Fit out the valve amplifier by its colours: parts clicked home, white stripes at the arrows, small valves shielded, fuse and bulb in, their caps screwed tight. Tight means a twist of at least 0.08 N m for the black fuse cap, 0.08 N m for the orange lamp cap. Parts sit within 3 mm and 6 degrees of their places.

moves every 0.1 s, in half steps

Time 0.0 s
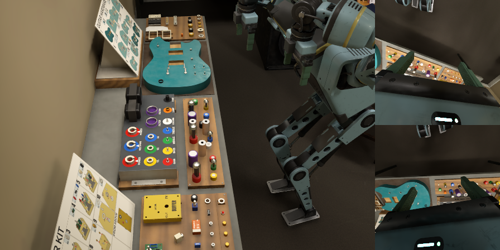C543 R547705586500600500524500403110e530668659 L578690509500600500524500403110e643652473

hold
Re495510497
Re488524489
Re483534486
hold
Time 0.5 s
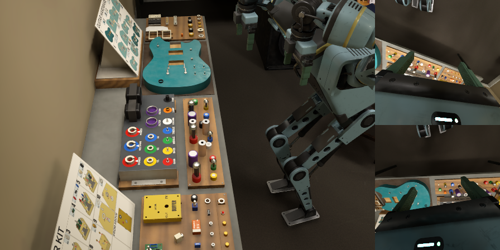C543 R547705586500600500524500403110e527673658 L578690509500600500524500403110e643652473

hold
hold
hold
B500502500
B501504499
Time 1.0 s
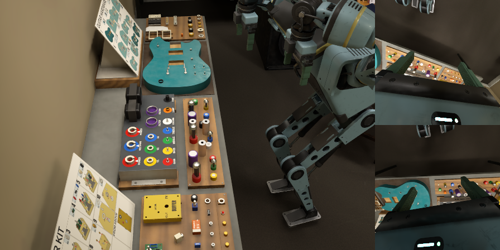C543 R547705586500600500524500403110e527673657 L578690509500600500524500403110e643652473

B502506498
B503508498
B503511497
B504513496
B505515496
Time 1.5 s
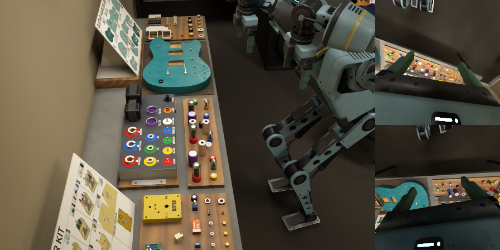C543 R546705580500600500523500403110e527673653 L577690503500600500523500403110e642652468

B505517496
B506520495
B507521494
B507523494
B507525494
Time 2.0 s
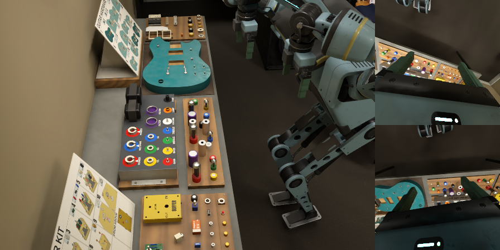C543 R545705570500600500521500402110e528673644 L574690493500600500521500402110e638652456

B508527493
B509529492
B509530492
B510531492
B510532491
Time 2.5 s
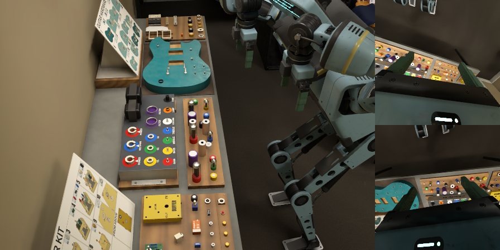C543 R543705556500600500518500402110e528673630 L569690477500600500518500402110e633652439

B510533491
B511535491
B512537491
B512537490
B512538490
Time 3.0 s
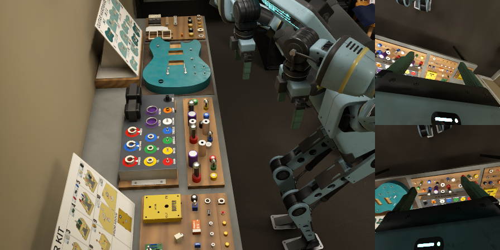C543 R540705538500600500514500401110e528673613 L563690459500600500514500401110e626652419

B511538490
B512539489
B512539489
B512539490
B512540490
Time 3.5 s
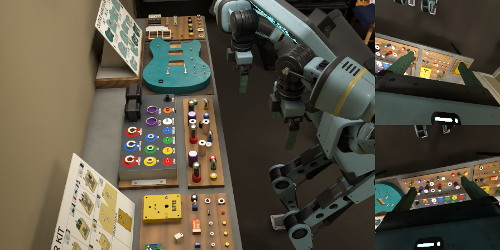C543 R536705519500600500510500401110e527673595 L556690439500600500510500400110e617652397

B512539490
B512539490
B512539489
B512538489
B512537490
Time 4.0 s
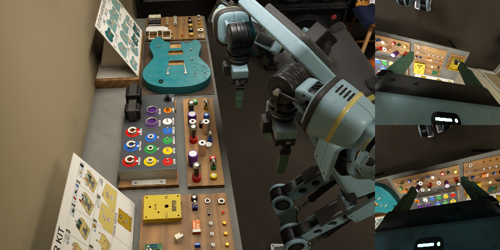C543 R531705501500600500506500400110e525673577 L548690420500600500506500400110e607652375

B512537491
B511537491
B510535491
B510534491
B511533491
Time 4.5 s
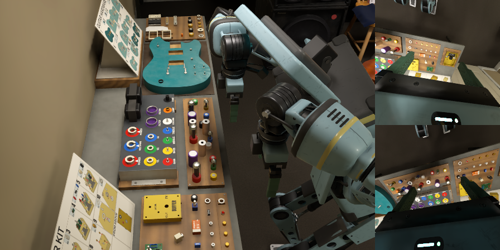C543 R527705484500600500503500400110e523673560 L541690402500600500502500400110e598652355

B510531491
B509530492
B509528493
B508526493
B507525493
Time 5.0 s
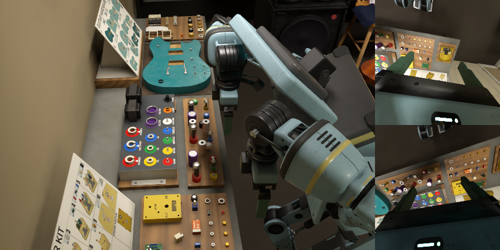C543 R522705471500600500500500400110e521673546 L533690389500600500499500400110e589652340

B507523494
B507521494
B506519495
B505518496
B505515496
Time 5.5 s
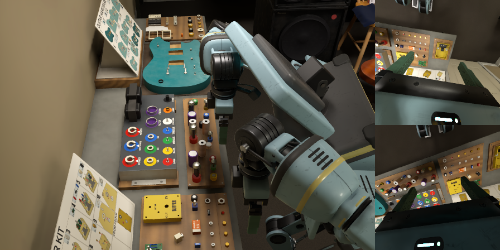C543 R519705462500600500498500400110e519673537 L529690379500600500497500400110e583652329

B504513496
B503510497
B502508498
B502506499
B501504499
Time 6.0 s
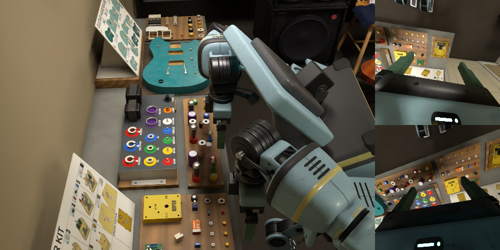C543 R517705458500600500497500400110e518673532 L526690375500600500496500400110e580652323

hold
hold
hold
R493518507500496500460e504500512
R484540513500490500460e506502523
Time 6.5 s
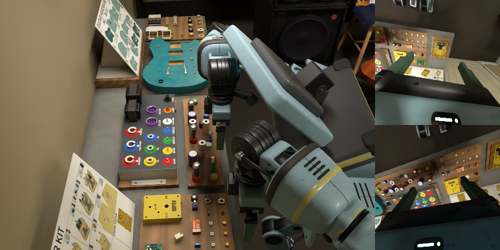C543 R516708459500600500499500400102e518673533 L526690375500600500496500400110e580652323

R477562523500488500460e499524531
R474578528500488500460e491548535
R469586532500488500462e491556535
R467586531500488500500e494556534
R467588531500490500500e497556534
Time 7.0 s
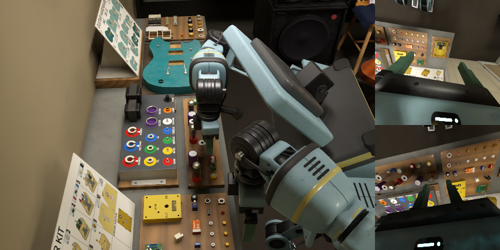C543 R508730467500600500510500401042e517685542 L526690375500600500496500400110e580652323

R469588532500490500500e499556531
R469584532500488500500e501552527
R471576529500488500500e503542524
R478562522500488500500e504536519
R486542514499490502500
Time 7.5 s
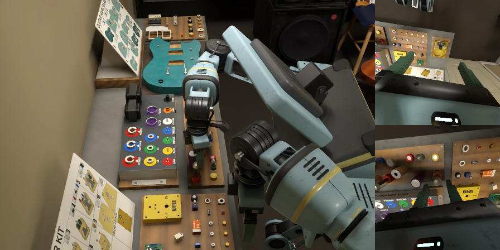C543 R501751474501600500521500402042e517698549 L526690375500600500496500400110e579652323

R493520507
R498504503502498501500
hold
R501498498500500500500
hold
R500500500
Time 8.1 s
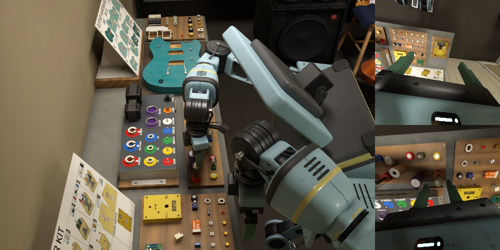C543 R500752474500600500523500403042e518700550 L526690375500600500496500400110e580652323

R498510499
R498526499
R498542499
R498554499
R497552498
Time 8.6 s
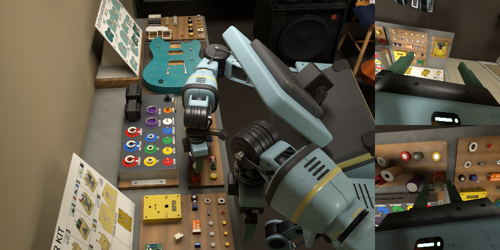C543 R500760474500600500523500403042e517704550 L526690375500600500496500400110e580652323

R499540497
R501524498
hold
hold
R500500500500500500478
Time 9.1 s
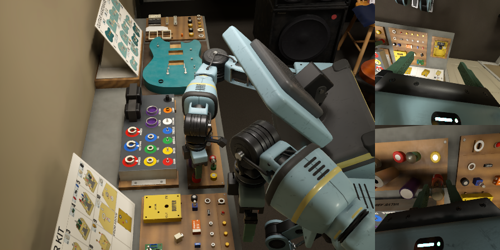C543 R500766474500600500523500403042e517708550 L526690375500600500496500400110e580652323

hold
hold
hold
R500496500
R500478500
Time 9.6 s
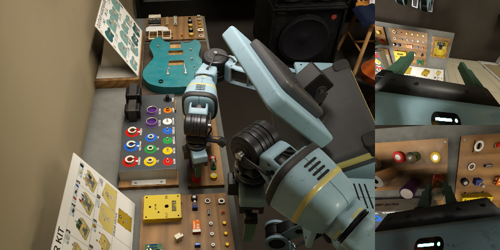C543 R500766474500600500523500403028e517708550 L526690375500600500496500400110e580652323

R497454501500502500490e501470498
R489430502500510500500e503456499
R476416503500516500500
R454422508500520500500
R430434511500522500500
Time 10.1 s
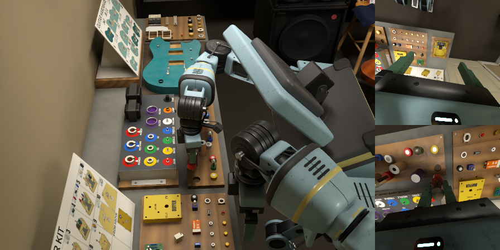C543 R494748475500600500512500401028e517698549 L526690375500600500496500400110e580652323

R413450514500524500500
R405466516500524500500
R400478517501524503500
R398488516501522503500e487490462
R397498518502522501500
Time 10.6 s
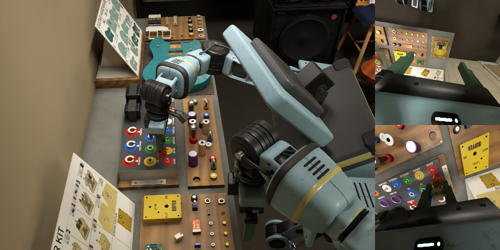C543 R468739479501600499489499401028e514694541 L526690375500600500496500400110e580652323

R397504518502524501500
R402514517501524503500
R412520516501524503500
R437526511501522503500
R461528508501520503500
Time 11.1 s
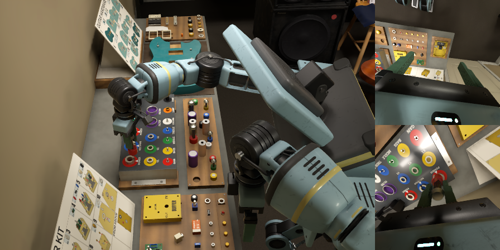C543 R444742483501600499467499405028e509696524 L526690375500600500496500400110e580651323

R481518504502514501500
R494506501
hold
hold
R501502496
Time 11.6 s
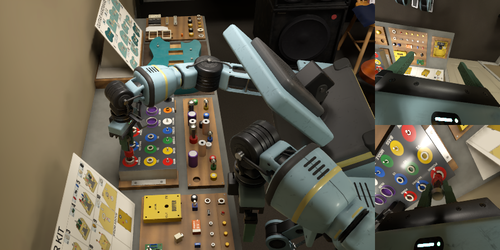C543 R442745483500600500462500408028e508698522 L526690375500600500496500400110e580651323

R499502490500498500500
R500502493
hold
hold
hold
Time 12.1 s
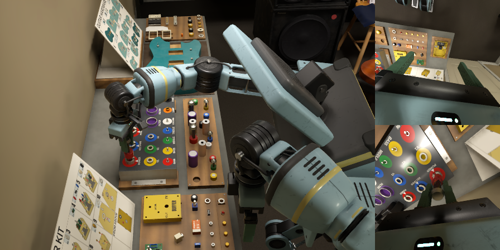C543 R442745482500600500462500407028e508698521 L526690375500600500496500400110e580651323

R500504500
R500510500
R499516502
R499520502
R500520500
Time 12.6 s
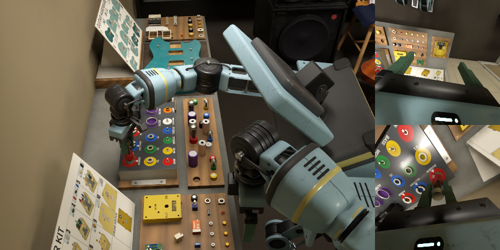C543 R441748482500600499462500407028e508699521 L526690375500600500496500400110e580651323

R500524500
R500528500
R500534500
R500528500
hold
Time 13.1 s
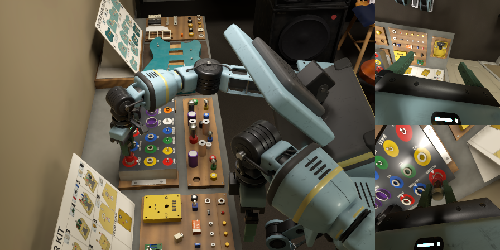C543 R442750482500600499462499407028e508700522 L527690375500600500496500400110e580651323

hold
R500516500
R500506500501500498510
R500502500500500500509
hold
hold
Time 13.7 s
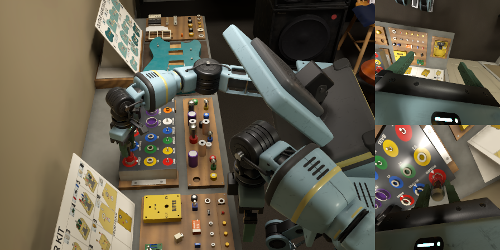C543 R442750482500600499462499407037e508701522 L526690375500600500496500400110e580652323

R500494500
R500476500
R500454500
R500438500
R503438502501502498505
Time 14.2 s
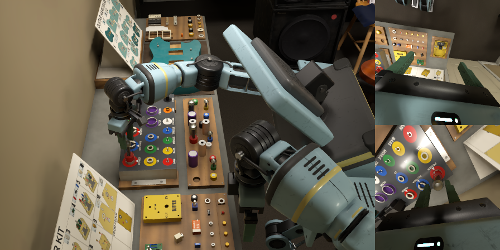C543 R442739483500600499462499407037e509696521 L526690375500600500496500400110e580651323

R522456514500508500500
R543478529500512500500
R561498545500512500500
R577512554498512499500
R584522558498512499500e542504610
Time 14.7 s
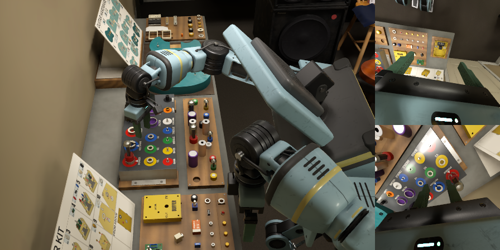C543 R457737493499600499453499412042e514694541 L526690375500600500496500400110e580652323

R585526559499512497500e548510601
R587528560499512497500e554516596
R586532562501514498500e558516589
R583534560501514498500
R584534558498512499500
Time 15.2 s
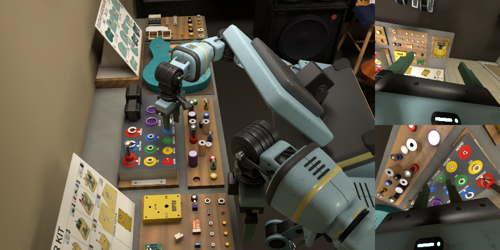C543 R480745510499600500442500418042e529697566 L526690375500600500496500400110e580652323

R582534557498512499500
R575532553499512497500
R560526540499512497500
R543520529501512498500
R522510514500508500500
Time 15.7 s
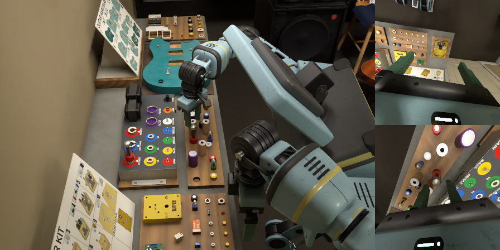C543 R497752521500600500433500425042e546702581 L526690375500600500496500400110e580652323

R507502504
hold
hold
R497518501
R497538501501500498500
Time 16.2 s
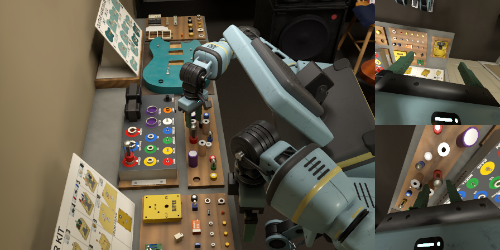C543 R497754522500600499433500426042e547703581 L526690375500600500496500400110e580652323

R499552502e497510498
R499556502
R499548502
R500534500
R498516499
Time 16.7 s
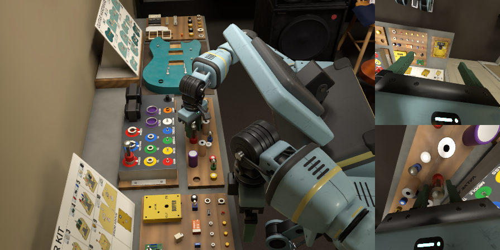C543 R496766522501600500433500426042e546707581 L526690375500600500496500400110e580651323

hold
hold
R500500500500500500478
hold
hold
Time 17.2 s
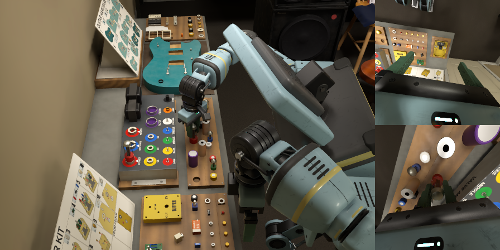C543 R496767522501600500433500426028e546707581 L526690375500600500496500400110e580651323

hold
R500496500
R500478500
R499454502500500500490
R491432499500504500500
R478418500500508500500
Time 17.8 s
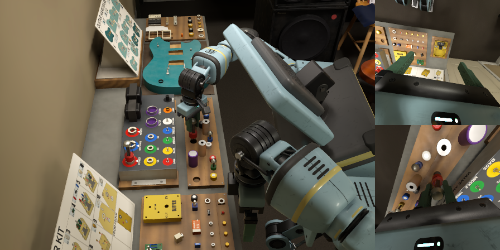C543 R495757522500600500432500427028e546704581 L526690375500600500496500400110e580651323

R453422498500508500500
R429432498500510500500e457466467 Le500502500
R415450498500510500500e449472457
R406464497502510501500e445478449
R401480497502510501500
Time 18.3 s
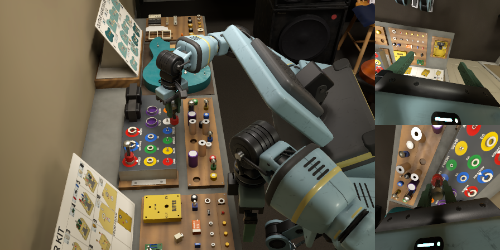C543 R476741521501600499426500433028e534697571 L526690375500600500496500400110e579652323

R398488497501510503500
R397498499501510503500
R399506500502510501500
R403514498502510501500
R413522497501510503500
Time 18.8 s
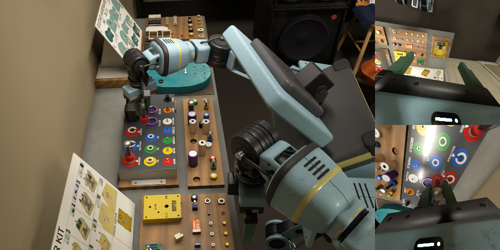C543 R449740520501600499419501441028e519696551 L526690375500600500496500400110e580652323

R438528499501510503500
R460528502502510501500
R482518502502506501500
hold
hold
